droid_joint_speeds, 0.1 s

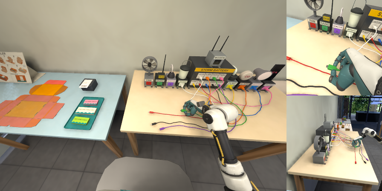R joints 5 30 126 42 -78 34, 455 -229 59, 3 47 -88, 100 -6 0, 3, tips 18 33 107, 19 58 109, 7 45 63, -10 41 57, -22 41 52. Torso joints 333. Base. Camera 93 2 583, 68 6 -74, 8 -100 -1

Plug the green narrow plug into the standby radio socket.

[0.30, -0.19, -0.11, -0.43, -0.23, 0.33, 1.00, 0.000, 0.000, 0.000, 0.000, 0.000, 0.000, 0.000, 0.000, 0.000, 0.000, 0.000, 0.000, 0.000, 0.000, 0.000, 0.000, 0.000, 0.000, 0.00]
